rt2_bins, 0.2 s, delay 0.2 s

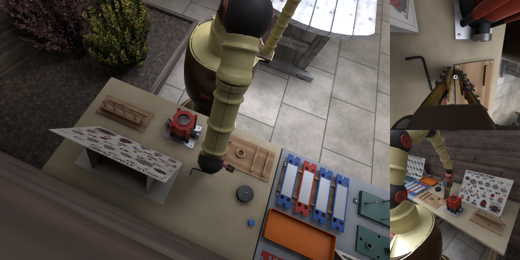R 495 143 824, -36 0 -93, -93 -1 36, 17. Base. Camera 827 124 1756, -41 -9 -91, -39 92 8

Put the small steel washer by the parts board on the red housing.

0 128 128 127 128 128 128 254 128 128 128
